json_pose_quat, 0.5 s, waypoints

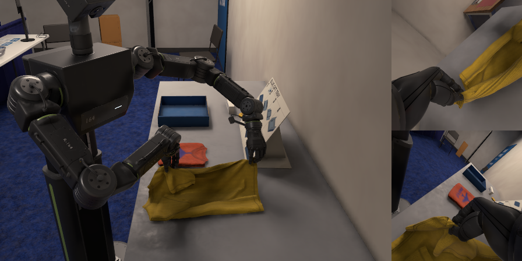R 253 144 108, 0 0 -100, -60 80 0, 0, tips 12 28 104, 18 40 105, 4 42 107, -10 39 102, -23 40 92. L 490 356 118, -1 0 -100, -68 73 1, 0, tips 13 -36 105, 18 -44 106, 2 -40 105, -11 -39 102, -23 -40 92. Base. Camera 939 -651 808, -51 73 -46, 82 58 1
{"right": {"position": [0.253, 0.144, 0.108], "rotation": [0.000, 0.316, -0.949, -0.002], "gripper": 0.000, "thumb": [0.012, 0.028, 0.104], "index": [0.018, 0.040, 0.105], "middle": [0.004, 0.042, 0.107], "ring": [-0.010, 0.039, 0.102], "little": [-0.023, 0.040, 0.092]}, "left": {"position": [0.490, 0.356, 0.118], "rotation": [0.005, 0.366, -0.931, -0.001], "gripper": 0.000, "thumb": [0.013, -0.036, 0.105], "index": [0.018, -0.044, 0.106], "middle": [0.002, -0.040, 0.105], "ring": [-0.011, -0.039, 0.102], "little": [-0.023, -0.040, 0.092]}, "base": [0.000, 0.000, 0.000]}

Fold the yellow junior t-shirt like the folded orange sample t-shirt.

{"right": {"position": [0.284, 0.108, 0.163], "rotation": [0.002, 0.316, -0.949, 0.000], "thumb": [0.018, 0.067, 0.082], "index": [0.014, 0.018, 0.092], "middle": [0.004, 0.027, 0.098]}, "left": {"position": [0.525, 0.316, 0.177], "rotation": [0.006, 0.366, -0.931, 0.000], "thumb": [0.019, -0.072, 0.080], "index": [0.015, -0.019, 0.093], "middle": [0.005, -0.031, 0.099]}}
